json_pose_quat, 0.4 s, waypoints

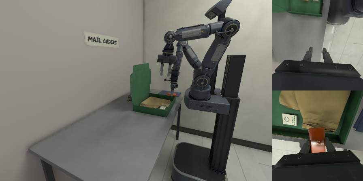R 310 -73 123, 9 2 -100, 22 -98 0, 49. L 283 403 402, 9 -1 -100, -100 -1 -9, 35. Base. Camera 97 1226 520, 42 -87 -27, -90 -43 -2
{"right": {"position": [0.310, -0.073, 0.123], "rotation": [0.005, -0.993, -0.111, -0.046], "gripper": 0.049}, "left": {"position": [0.283, 0.403, 0.402], "rotation": [0.030, -0.709, 0.703, -0.034], "gripper": 0.035}, "base": [0.000, 0.000, 0.000]}

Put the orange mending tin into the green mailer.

{"right": {"position": [0.312, -0.075, 0.123], "rotation": [0.006, -0.992, -0.115, -0.045], "gripper": 0.039}, "left": {"position": [0.285, 0.400, 0.403], "rotation": [0.030, -0.707, 0.706, -0.034]}, "base": [-0.008, 0.016, -0.014]}
